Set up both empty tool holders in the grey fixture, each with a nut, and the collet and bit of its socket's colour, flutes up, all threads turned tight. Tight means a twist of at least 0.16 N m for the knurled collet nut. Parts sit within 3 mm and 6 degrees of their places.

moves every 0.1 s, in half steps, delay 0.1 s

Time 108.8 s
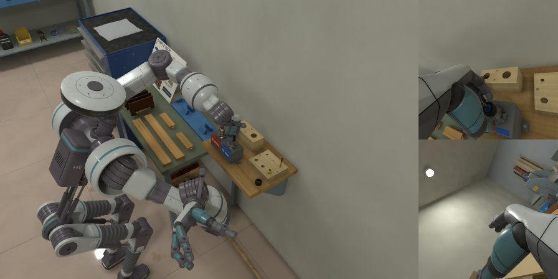C544 R497692350563484424423478440119t521486652i530630654m506630654e503815445 L524769536501600498465499406040t522472653i534412654m509411654e441707594

L500500500504388502500t500495499i500505499m500498500e524450390
L500496500504410502500t500494499m500503500e512450407
L500496500502454500500t501485496i499508498m499508498
L502496502500486500500t503476493i498512496m499512496
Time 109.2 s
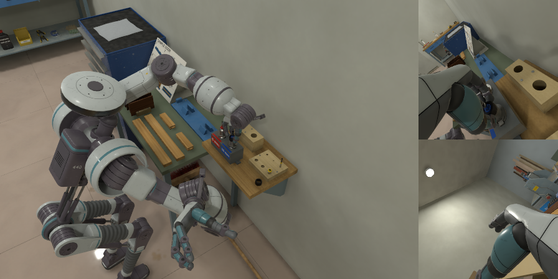C544 R497692350563484424423478440119t521486652i530630654m506630654e503815444 L524770536500600500544500410032t521466653i534418655m509410654e447700574

L500498502t504476493i498514496m499510497
Li498515496
Lt505479493i498514496
Lt504480494
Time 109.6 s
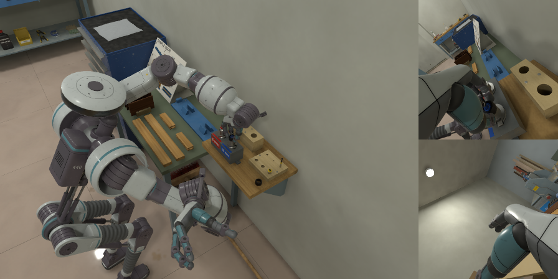C544 R497692350563484424423478440119t521486652i530630654m506630654e503815444 L524770535500600500554500416024t520463653i535419655m508418653e447700573

L500498502500504500500t504483495i497513497m500504499
L500500502500538500500t504484496i497512497e494510532
L500500502500580500500t504484496e483512564
L498498502500604500500t502485496i498512496m501502499e471506583
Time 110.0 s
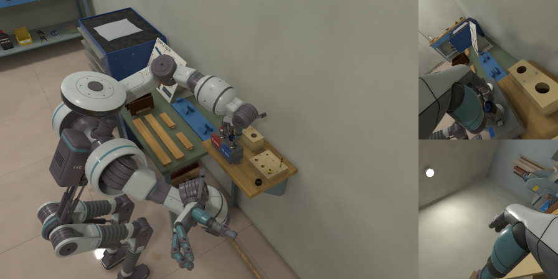C544 R497692349563484424423478440119t521486652i530630654m506630654e503815444 L524770535500600500544500410025t521463653i534418655m508418653e446701575

L498498502500610500500t502486496i499511497e465512593
L500500502498610498500
L500500500498610498500t501487496i499510497e450520607
L500498500498612500500m500501500e447538611
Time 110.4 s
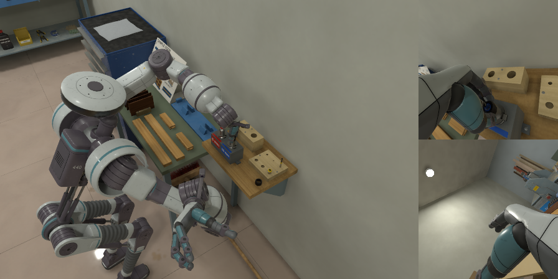C544 R497692350563484424423478440119t521486652i530630654m506630654e503815444 L524770535499600501477501403025t522464653i534419655m509418653e439703594

L500498502498610500500t501488497i499508498
L500498502496606498500t501495499i499503499m500501500
L500498502496602498500t501500500i500499500m500500499e444546586
L502498502496542498500t500501500m500499500
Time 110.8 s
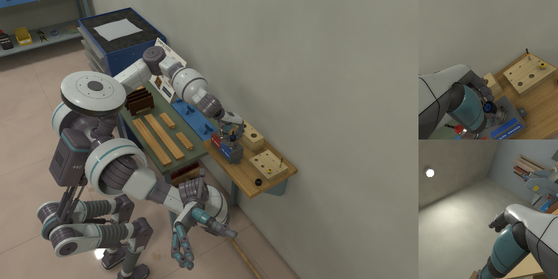C544 R497692350563484424423478440119t521486652i530630654m506630654e503815445 L524769536500600502409500459026t522464653i534419655m509418653e428711615

L502498500496460500500i500499500
L502502496498410500500t499500500i500499500m500498500e544464432
L503502494500394500500t500501500i500498500m500497500
L502500498502390500500t501506500i500493500m500493501e561476400
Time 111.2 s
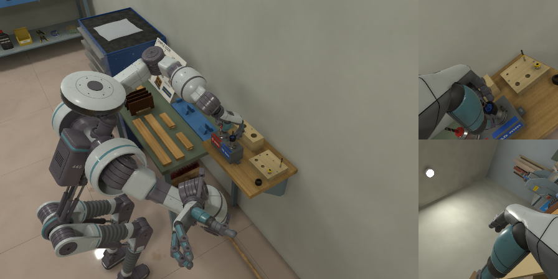C544 R496691350563484424423478440119t521486652i530630654m506630654e503815445 L524769536500600500409500458029t521466653i534417655m509417653e429711614

L502502500502388502500t500504500i500497500m500496502
L500500500504388502500t500495500i499506499m500502501e558500398
L500502498504388502500t500494500i499506500m500508501e548492399
L500500498504390502500i500506500m500505500e532460393
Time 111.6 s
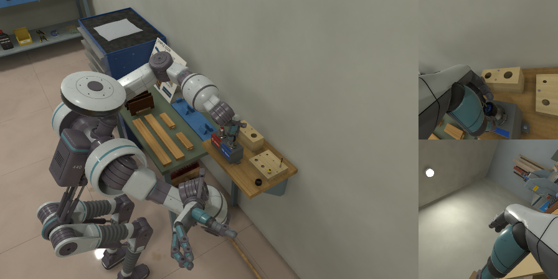C544 R497692350563484424423478440119t521486652i530630654m506630654e503815444 L524769536501600499479499402036t522470653i534414655m509412654e442709594

L500500500502390502500t500501500i500503500m500505500e520440390
L500496500502446502500t501495499m500502499e509466441
L500498500502534500500t502486497i499506498m500505498e490496521
L498502504500592500500t502479494i498509497m500508496e480512570
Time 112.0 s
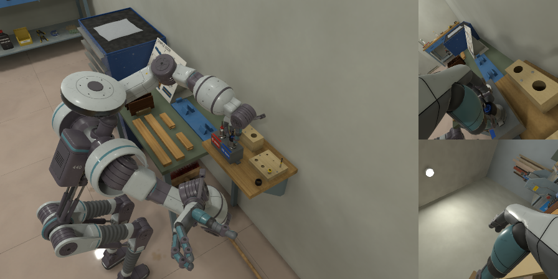C544 R497692349563485424423478440119t521486652i530630654m506630654e503815445 L524769535500600500543500410028t521467653i534419655m509418655e446701576

L498498502500608500500t501482495
L500498500500610500500i499509498m500507498e459508594
L500498500498612500500t500484496e454526608
L500500502498612500500t500485496
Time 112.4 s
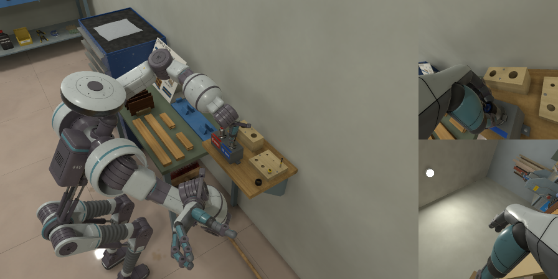C544 R497692350563484424423478440119t521486652i530630654m506630654e503815445 L524770535500600501481501402025t522464653i533420654m509419654e440702592

L500498502498610498500t500486497i499508498m499506498e438526608
L500498502496608498500t500493498i499503499m500503499
L500500502496604500500t500499500i500499500m500499500e444544588
L500500502496556500500t500500499
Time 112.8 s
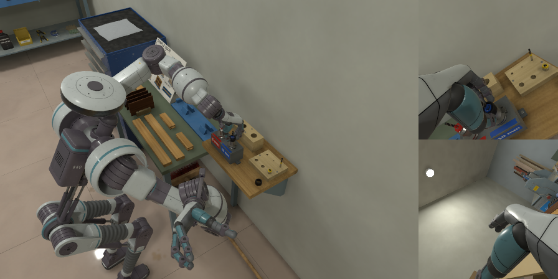C544 R497692350563484424423478440119t521486652i530630654m506630654e503815445 L524770536500600502410500456025t521465653i534420655m509419654e428709614

L502500500496476498500t500501500i500499500m500499500
L502500498498418500500i500499500m500499500e539468440
L502500496500396500500t500501500i500498500m500498500
L502500498502390500500t501504500i500494500m500494500e562470398
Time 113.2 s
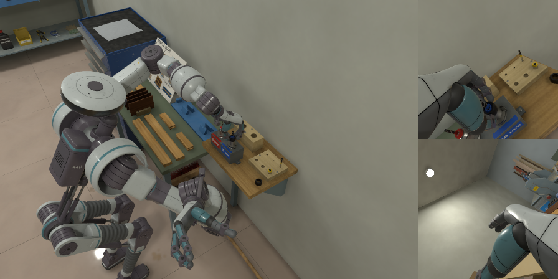C544 R496692350563484424423478440119t521486652i530630654m506630654e503815444 L524770536500600500412500453029t521467653i534418655m509418654e428709614

L502502500502388502500t500507500i500493500m500493500
L500500500504388502500t500496500i499506500m500504500e560502398
L500502498504388502500t500494500i499506500m500505500e553508401
L500500498504388502500t500494500i500507500e540480396
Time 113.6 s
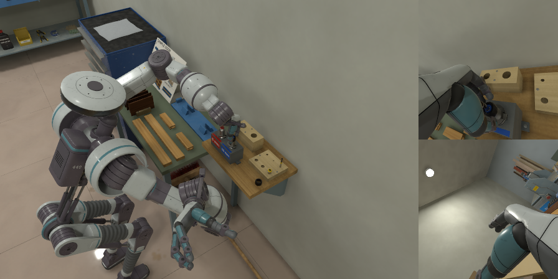C544 R497692350563484424423478440119t521486652i530630654m506630654e503815445 L524770536501600499474499403038t521471653i534413655m509413654e441707594

L500500500504390502500t500501500i500503500m500504500e524452392
L500496500502430500500t501494498i500505498m500503499
L500496500502516500500t502485497i499508498m500506498e497498506
L500500502500584500500t502480495i498510497m500507497
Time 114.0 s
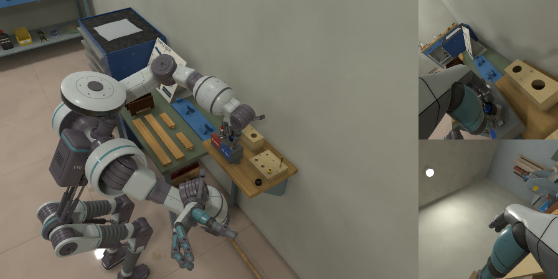C544 R497692349563485424423478440119t521486652i530630654m506630654e503815445 L524770535501600500544500410028t521468653i534419655m509419655e446702576

L498498502500608500500t501482495e469504583
L498496500500610500500t501483496m500507498
L500498500498610500500t501485496
L500498500498612500500t500486497i499509498m500506498e450534609
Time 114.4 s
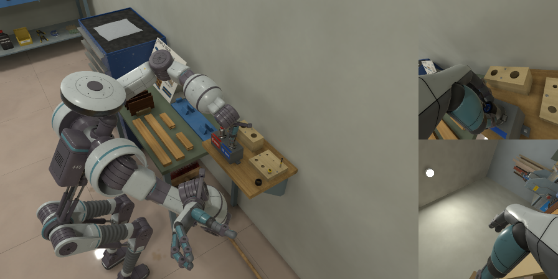C544 R497692350563484424423478440119t521486652i530630654m506630654e503815445 L524770536500600501475501403025t522465653i534420655m509420654e440703592

L500498500498612498500t500487497i499508498
L500498502496608498500t500493499i499505499m500503499
L500498502496604500500t500499500i499500500m500501500
L500498502498570500500t500500499i500499500m500499500e461536560
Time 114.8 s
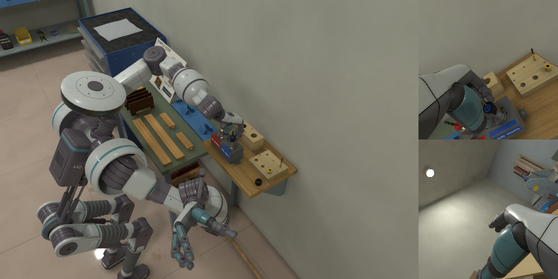C544 R497692350563484424423478440119t521486652i530630654m506630654e503815444 L524770536500600501412500453026t522466653i534420655m509420654e429710613

L500498500498494498500t500500499e498494500
L502500498498428500500t500500499i500499500m500498500e532470451
L502500496498398500500t500501500e554462415
L502500498500388500500t500504500i499496499m500495499
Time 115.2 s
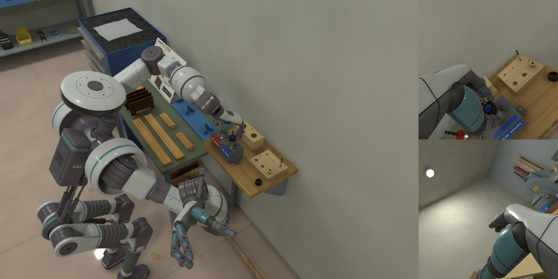C544 R496691350563484424423478440119t521486652i530630654m506630654e503815445 L524770536500600501406500466029t522467653i534418655m509418655e428712615

L500502500502388500500t500507500i500492499m500492499e564490398
L500500500502388500500t500498501i500504500m500503500e559498400
L500500498504388502500i500504500m500504500e552496399
L500500498504388502500i500505500m500504500e540474394
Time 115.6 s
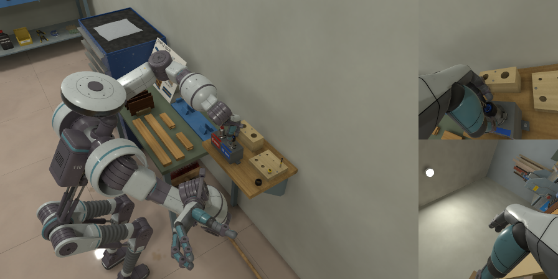C544 R497692350563484424423478440119t521486652i530630654m506630654e503815445 L524770536501600499470499405039t522472653i533413655m509412654e440709596

L500502498504388502500t500494500i500504500m500504500e527450388
L502498500502416502500t500494499i500503500m500502500e514452413
L500496500502498502500t501487496i499507498m500505498e498482486
L500498502500574500500t502482495i499510497m499508497e484510557
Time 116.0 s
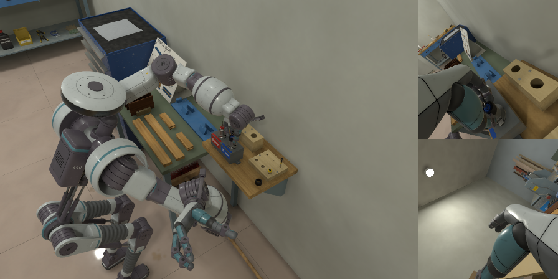C544 R497692350563485424423478440119t521486652i530630654m506630654e503815444 L524770535501600500539500408028t521466654i534418655m509418654e446701576

L498498504500604500500t501488497i499507498m500505498
L500496502500610500500t501486497i499509498m500506499
L500498500498612500500i499508498e456522606
L500498500498612498500t501487496i499507498m500505498
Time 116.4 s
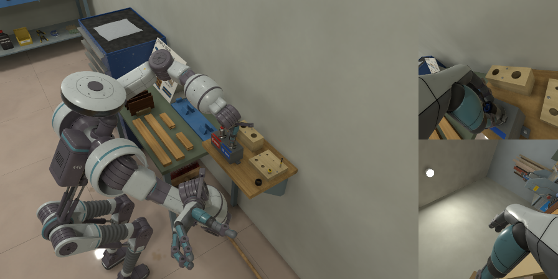C544 R497692350563484424423478440119t521486652i530630654m506630654e503815444 L524770536499600501489501401025t522465653i534420655m509419654e441701590

L500498504496610498500t501489497i499507498m500504498
L500498502496608498500t500493498i499504499m500502499e438530602
L500498500498606500500t498498500i500501500m500500501
L500496500498584500500t497500500i500499500m500499501e456538568
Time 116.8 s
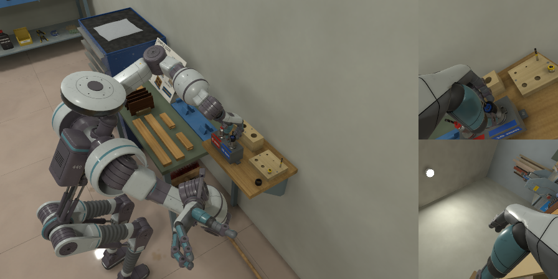C544 R497692350563484424423478440119t521486652i530630654m506630654e503815445 L524770536499600501419500441025t524465653i534420655m509420654e429708612

L502498502496510498500t496500500m500499500
L502502500496438498500t498500500i500499500m500499500e527474457
L502502496498402500500t499500500i500499500m500498500
L502500496500390500500t500503500i500496500m500496500e559470406
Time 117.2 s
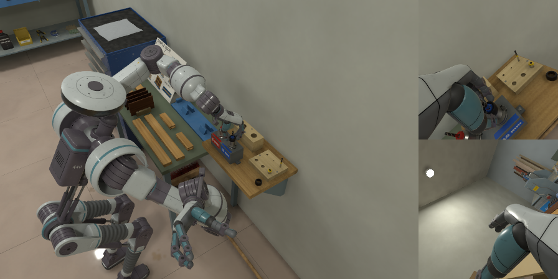C544 R496691350563484424423478440119t521486652i530630654m506630654e503815444 L524770536500600500408500460029t521467654i534418655m509418655e427710616

L502502498502388500500t500507499i500493500m500493500
L502500500502388502500t500496500i500504500m500503500e560492396
L500500500502388502500t500494499i499504499m500502499
L500498498504388502500t501484497i499508498m500507498e545496400
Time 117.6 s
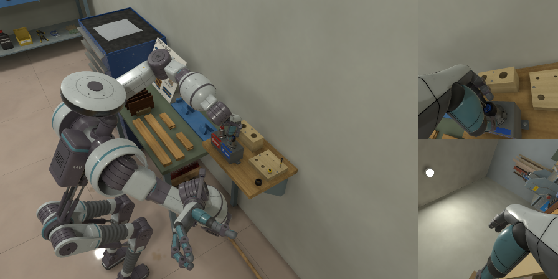C544 R497692350563484424423478440119t521486652i530630654m506630654e503815444 L524770536501600499466499406037t521471653i534414655m509414655e439707596

L500502498504388502500t501500500i500502500m500501500e530462393
L502498500504396502500i500499500m500503501e516444395
L500496502502434502500t502492498i499503499m500502499
L500496500t502481495i499507498m500507497e505490472
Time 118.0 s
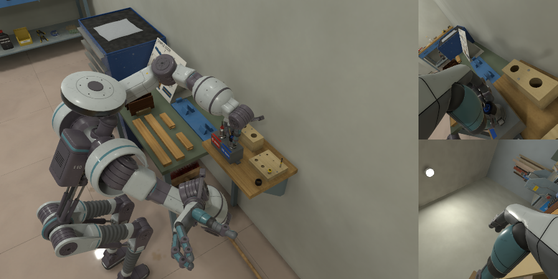C544 R497692349563485424423478440119t521486652i530630654m506630654e503815445 L524770536500600500545500411029t521467653i534418655m509418655e446701576

L500500502500496500500t502478494i499510498m500509496
Lt501486496i499506498m500505498
Lt502486496i499507498
Lt502484496m499506498
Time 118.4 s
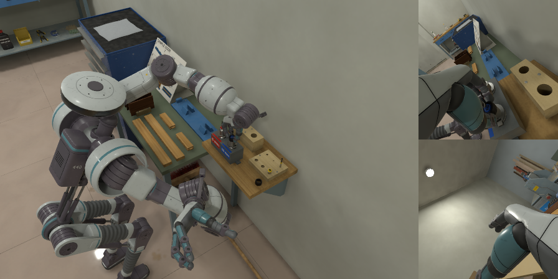C544 R497692350563484424423478440119t521486652i530630654m506630654e503815444 L524770535500600500554500416025t521464653i534419654m509419654e447700573

L500498502500508500500t501489497i499505499m500504499
L500500502500546500500t501487497e496518540
L500500502500588500500t502486496i499506498m500505498e482516572
L500500502500608500500t500488497i499506498m500504498e470512589
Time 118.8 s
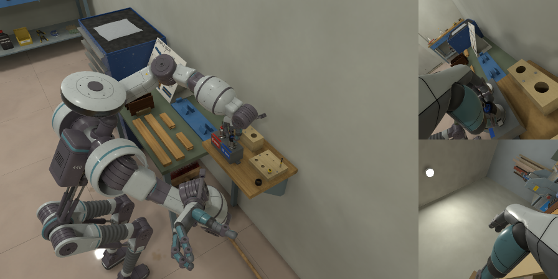C544 R497692349563484424423478440119t521486652i530630654m506630654e503815444 L524770535500600500542500409026t522464653i533418654m509419654e446701576

L500500500500612500500t498486496i499506498m500505498e463512595
L500500502498612500500t496484495i499507498m500506498
L498500500498612500500t494482495i499509498m500507498e450526609
L496500502498612498500t492482495
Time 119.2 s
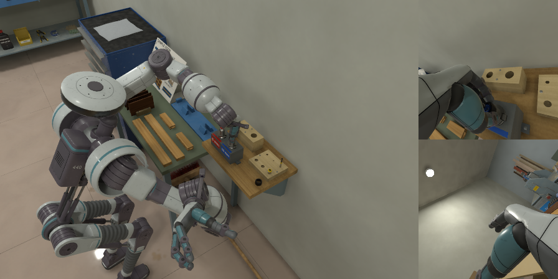C544 R497692350563484424423478440119t521486652i530630654m506630654e503815444 L525770535499600501463500407023t528463652i533421653m509419654e439703595

L498500504498606498500t494488497i500505499m500506498
L500500502500490500500t496497499i500501500m500503499e505496491
L500502502t498503500i500497500m500500499
Lt497503500
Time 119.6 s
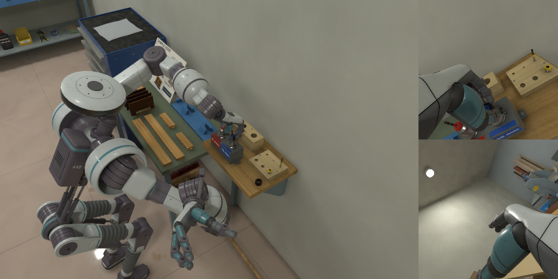C544 R496692350563484424423478440119t521486652i530630654m506630654e503815444 L524770535500600501417500444018t533459652i533424653m508418654e433708607

Lt500503500i500497500m500500499
Li500497500
Lt499504500i500496500m500498500
Lt495508501i500492501m500495501
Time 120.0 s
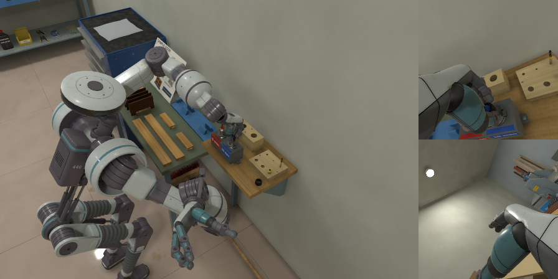C544 R496691350563484424423478440119t521486652i530630654m506630654e503815445 L524770536500600501432500427026t531464652i533420653m508417653e434707605

Lt492510501i500492501m500494501
Lt493507501i501495501m501496501
Lt496503500
Lt498500500i500499500
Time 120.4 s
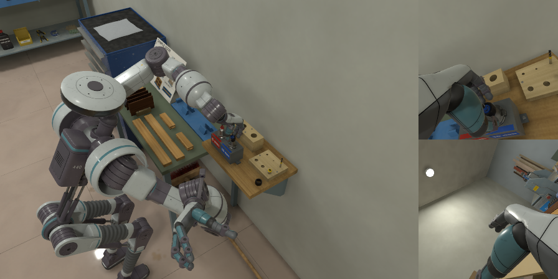C544 R497692350563484424423478440119t521486652i530630654m506630654e503815445 L525770535499600501432500427041t525472653i533412654m508412654e434707605

L498500500t499495500i500501500m500503500
L496500502498502498500t499492500i500505500m500506500
L496498502498504498500t499489500i500509501m500509500
Lt500494500i500511500m500505500
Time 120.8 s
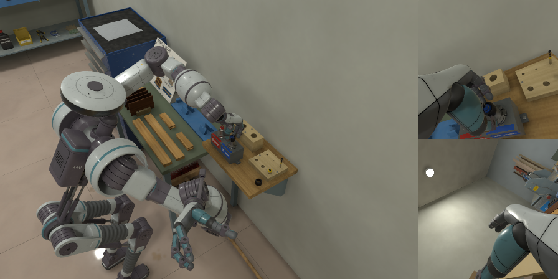C544 R497692350563484424423478440119t521486652i530630654m506630654e503815445 L524770535501600500431501427034t522468653i534414654m509415655e434707605

L500500500500502500500t500497500i500504500
L500502500500504500500t500498499m500503499
L498502500500508500500t501488496i499505498m500507497
L498500500500516500500t502481494i498509497m499510496
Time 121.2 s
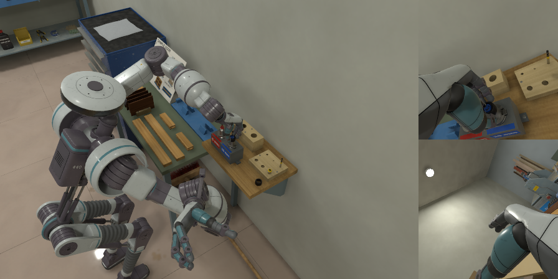C544 R497692350563484424423478440119t521486652i530630654m506630654e503815445 L524770535501600500430501429028t522466654i534418655m509417655e433707606

L500500500500522500500t501479494i498511497m499511496
L500500500500524500500t501477493i498512496m499512495
L500500500498526500500i499513497
L500500500498526500500t499477493
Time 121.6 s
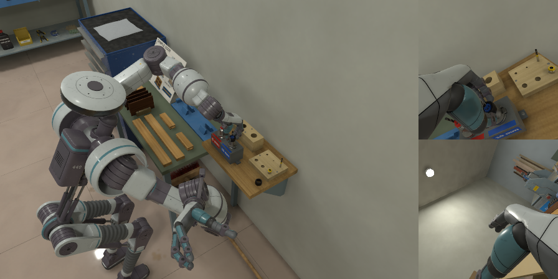C544 R497692350563484424423478440119t521486652i530630654m506630654e503815445 L524770535500600501419501442024t524463653i533419654m508419654e431708610

L500498500500526500500e486506521
L500500500500526500500m500511496
L500500500500522500500
Lt495479493i498512496m501510497
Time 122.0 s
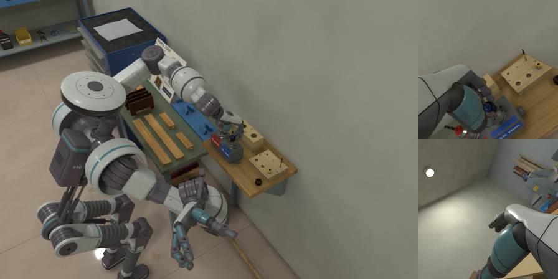C544 R497692350563484424423478440119t521486652i530630654m506630654e503815444 L524770536500600500410500456023t526463653i534419655m508420654e428710615

hold
Lt493481493i498511496m501508497
Lt493481494
Lt495489497i499507498m500505498
Lt499498500i500501500m500501500
Lt500501500i500500501m500499500
Li500499500
L500500498500500500500m500499500
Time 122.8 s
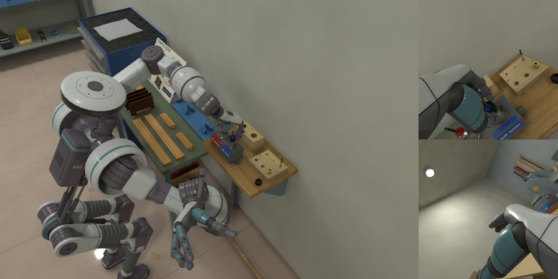C544 R497692350563484424423478440119t521486652i530630654m506630654e503815444 L524770536500600500408500460027t527465653i534418655m508419655e427711616

Lt500501500i500499500
Lt500504500i500496500m500496500
Lt498509500i500493500m501491500
Lt496508500m501491499
Lt496505500m501495500
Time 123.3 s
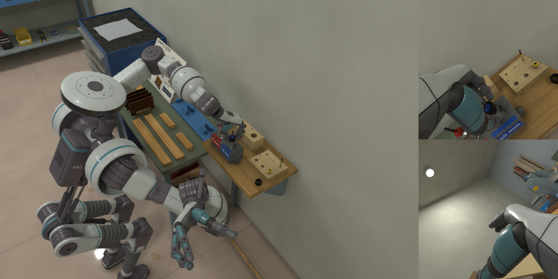C544 R497692350563484424423478440119t521486652i530630654m506630654e503815444 L524770535500600500408500460039t526471653i534412655m509412655e427711616

Lm500499500
L502490500m500501500
L502466500t499500500e494480497
L500444498m500501500e491466495
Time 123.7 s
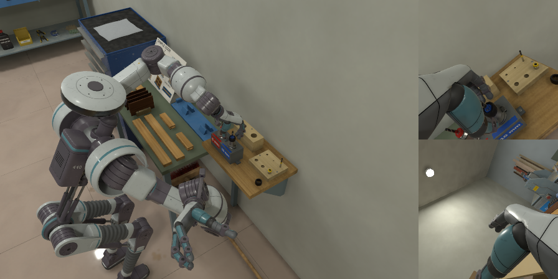C544 R497692350563484424423478440119t521486652i530630654m506630654e503815444 L524769535500600500408500460044t522474653i534410655m509409654e427711616

L501436494500504500500e491468495
L510450483500510500500e499482492
L529484461500522500500e518504480
L543514440500532500500e533524472
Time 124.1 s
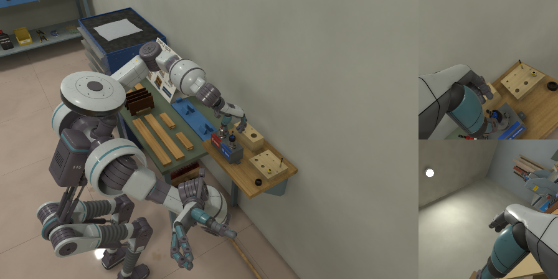C544 R496692350563484424423478440119t521486652i530630654m506630654e503815444 L525757534500600500407500463044t522474653i534410655m509410654e426705614

L546532433500536500500e538532468
L542536434500538498500e535538472
L539538438498538498500e535544472
L541540438498536498500e536544468
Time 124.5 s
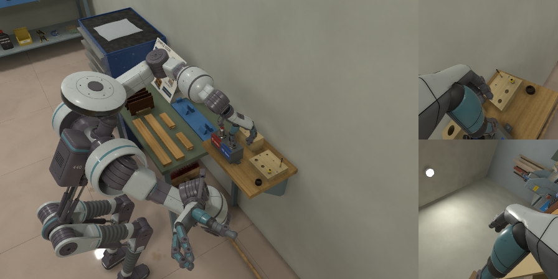C544 R497692350563484424423478440119t521486652i530630654m506630654e503815444 L534762520500600501401500488044t522474653i534410655m509410654e434711607

L541544438498536500500e536548466
L541546438498538500500e534546464
L539548440498538498500
L539548440498536498500
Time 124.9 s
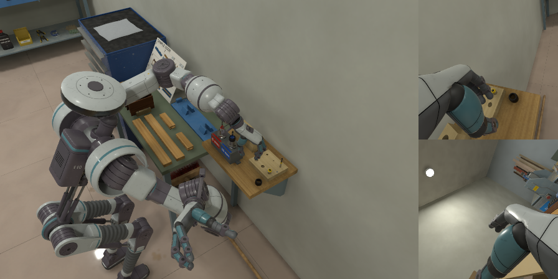C544 R497692350563484424423478440119t521486652i530630654m506630654e503815444 L544772506499600501402499520044t522474653i534410655m509410654e442720599

L537550442498536498500
L536554446498536498500
L531556453500534500500e525554457
L522548466500528500500e518538466
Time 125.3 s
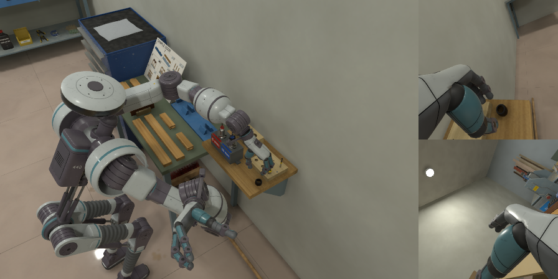C544 R497692350563484424423478440119t521486652i530630654m506630654e503815444 L552783494500600500411500545044t522474653i534410655m509410654e449732590

L510526483498514498500
L502508496498504498500
hold
hold
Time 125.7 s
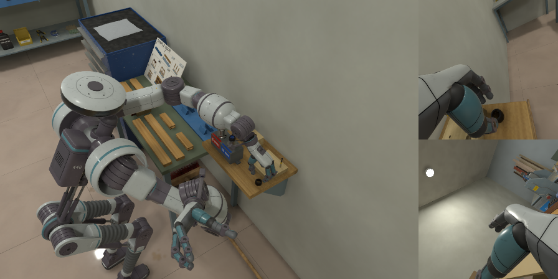C544 R497692350563484424423478440119t521486652i530630654m506630654e503815444 L554788490500600500416500554044t522474653i534410655m509410654e451737585

L500514500
L500528500
L500536502
L500538502t500499500i500503500m500502500
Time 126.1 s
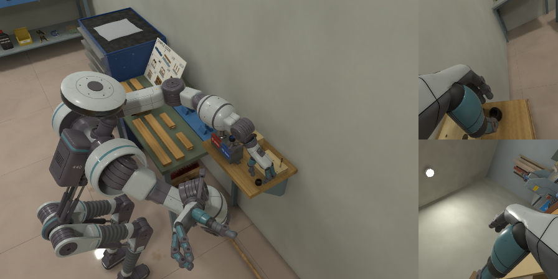C544 R497692350563484424423478440119t521486652i530630654m506630654e503815444 L554792491500600500416500554044t522474653i534410655m509410654e451739585

L498534500i499502500m500501500
L498528498t500494499i499504499m500503499
L500516500t500498500i500503500m500502500
L500508500t500495500i500506500m500506500
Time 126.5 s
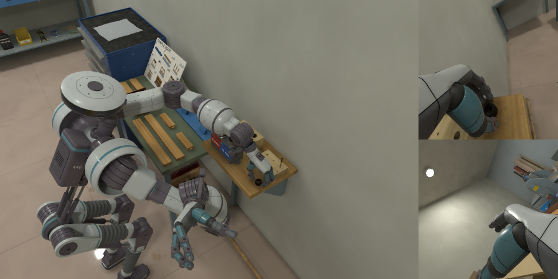C544 R497692350563484424423478440119t521486652i530630654m506630654e503815444 L554798491500600500416500554040t522472653i533413655m509412654e451744586

Lt499494501i500508501m500508501
L500502500t499491500i500505500m500505500
Lt500497500i500505500m500505500
Lt501497499i500503499m500502499
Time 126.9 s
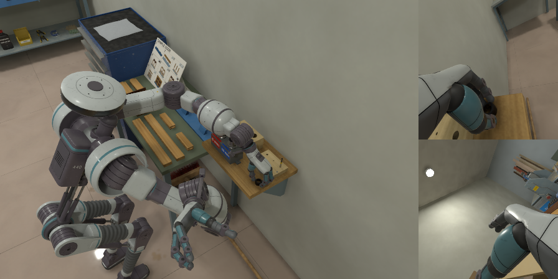C544 R497692350563484424423478440119t521486652i530630654m506630654e503815444 L554799491500600500416500554027t521466654i534419655m509418655e451744586

Lt501492498i499506498m500505498
Lt501484496i499508497m500507497
L500498500
L500482500t501483496i499508498m499508498e500482500
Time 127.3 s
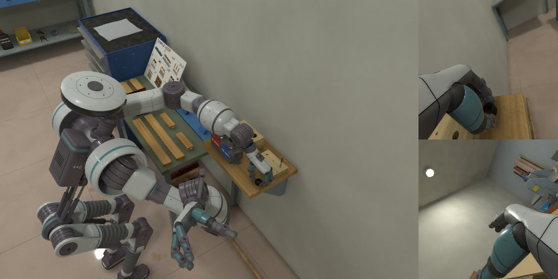C544 R497692350563484424423478440119t521486652i530630654m506630654e503815444 L554799491500600500416500554026t522466653i534421654m509420654e451744586

L500462500500498500500
L495450508500490500500
L488448519500482500500
L480444532500472500500
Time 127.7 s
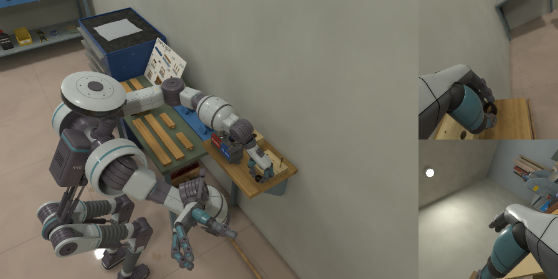C544 R497692350563484424423478440119t521486652i530630654m506630654e503815444 L553791492500600500413500549024t522465653i534421655m508420655e451739586

L473442543500466500500e478438536
L469444547500464500500
L468446549500462500500
L468448551502462502500
